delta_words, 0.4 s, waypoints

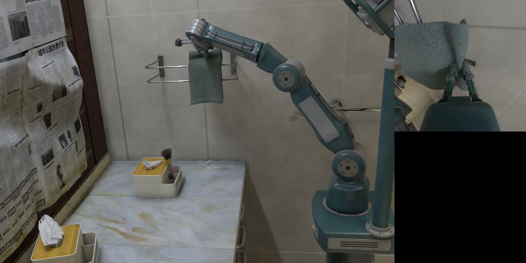R 11 325 1718, 13 57 81, 9 -82 56, 7. Base. Camera 873, -3 36 93, 100 7 0

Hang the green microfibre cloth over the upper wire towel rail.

R right 3 down 25 away 21 tipnear 8 tipleft 1 close 2 B500500500
